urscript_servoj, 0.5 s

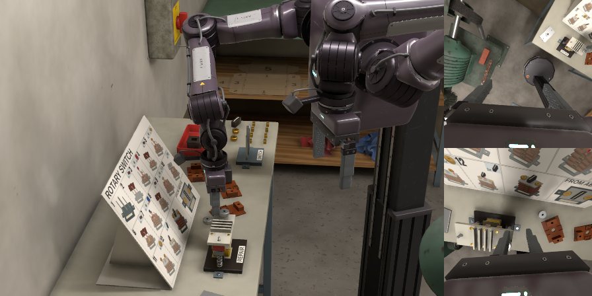R joints 82 22 -108 101 -71 -11 -3, 400 -52 107, 0 0 -100, -16 -99 0, 34. L joints 28 139 -9 132 -76 48 121, 286 387 446, 0 0 -100, 0 -100 0, 110. Torso joints 881. Base. Camera 766 1374 1068, -23 -85 -47, -96 27 -2
servoj([1.4315, 0.3877, -1.8785, 1.7612, -1.2359, -0.1985, -0.0513]) # right
rq_move(176) # right
servoj([0.4911, 2.4235, -0.1608, 2.2987, -1.3211, 0.8381, 2.1186]) # left
rq_move(0) # left
set_torso([0.881])
set_base([0.000, 0.000, 0.0000])

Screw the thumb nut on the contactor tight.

servoj([1.4116, 0.3926, -1.8798, 1.8736, -1.2587, -0.2545, 0.0509]) # right
servoj([0.4922, 2.4235, -0.1679, 2.2957, -1.3210, 0.8357, 2.1123]) # left
